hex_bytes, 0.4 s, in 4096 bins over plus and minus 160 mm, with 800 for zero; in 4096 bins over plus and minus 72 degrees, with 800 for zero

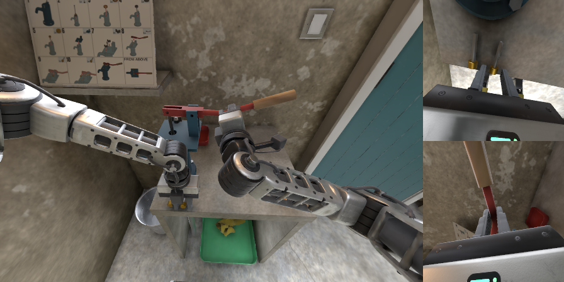R 59 212 363, 5 0 100, 32 95 -2, 15. L -92 475 226, -1 99 -10, 100 0 -4, 32. Base. Head 3 41. Camera 493, 0 66 75, 100 0 0

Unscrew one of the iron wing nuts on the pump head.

A9573587773A7D6816FF57A07FB440800800800B4E800800800800800
